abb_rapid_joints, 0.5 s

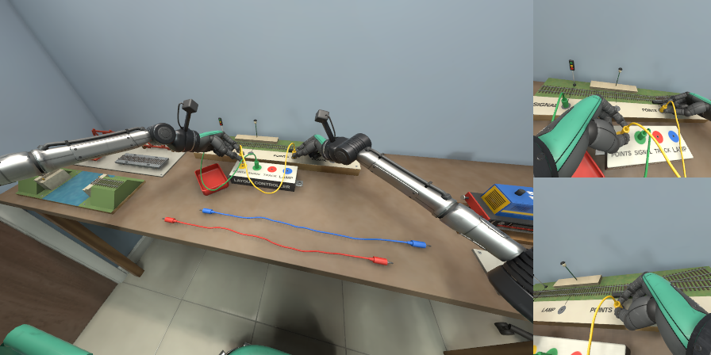R joints 74 19 -65 73 47 -38 81, 694 70 51, 10 76 -64, 99 -16 -4, 0, tips 15 39 123, 16 59 125, 7 45 63, -10 43 56, -22 42 51. L joints 105 72 -104 98 110 -26 42, 609 240 86, 8 -75 -65, -98 -19 10, 2, tips 11 -34 125, 16 -58 126, 7 -45 65, -10 -42 58, -22 -41 52. Torso joints 170. Base. Head 15 31. Camera 181 22 418, 70 22 -68, 25 -97 -6
T_ROB_R: MoveAbsJ [73.9,19.2,-65.2,73.3,46.8,-38.1,80.8], vmax, fine, tool0;
T_ROB_R: g_MoveTo 0.0;
T_ROB_R: Set_thumb [14.7,38.5,123.2];
T_ROB_R: Set_index [16.3,58.9,125.2];
T_ROB_R: Set_middle [6.7,44.9,62.6];
T_ROB_R: Set_ring [-10.0,43.0,56.0];
T_ROB_R: Set_little [-21.8,41.8,51.1];
T_ROB_L: MoveAbsJ [105.5,72.4,-104.4,98.3,110.3,-25.9,41.7], vmax, fine, tool0;
T_ROB_L: g_MoveTo 2.3;
T_ROB_L: Set_thumb [11.4,-33.8,124.5];
T_ROB_L: Set_index [16.4,-57.5,125.8];
T_ROB_L: Set_middle [6.5,-44.6,64.9];
T_ROB_L: Set_ring [-10.0,-41.8,58.2];
T_ROB_L: Set_little [-21.8,-41.4,52.3];
Set_torso [170.4];
Set_base [0.0,0.0,0.0];
Set_head [14.7,30.8];

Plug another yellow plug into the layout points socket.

T_ROB_R: MoveAbsJ [74.3,19.0,-65.1,73.5,47.0,-39.5,80.9], vmax, fine, tool0;
T_ROB_R: Set_thumb [21.9,79.5,98.1];
T_ROB_R: Set_index [26.1,14.8,96.2];
T_ROB_R: Set_middle [6.7,44.9,62.5];
T_ROB_R: Set_ring [-10.2,43.4,56.3];
T_ROB_R: Set_little [-21.5,41.9,51.3];
T_ROB_L: MoveAbsJ [105.5,72.5,-104.4,98.3,110.3,-26.0,41.6], vmax, fine, tool0;
T_ROB_L: g_MoveTo 0.0;
T_ROB_L: Set_thumb [13.3,-41.7,122.6];
T_ROB_L: Set_index [16.9,-49.6,123.8];
T_ROB_L: Set_middle [6.5,-44.6,64.2];
T_ROB_L: Set_ring [-10.2,-42.6,57.6];
T_ROB_L: Set_little [-21.5,-41.4,52.3];
Set_base [-0.1,0.2,0.0];
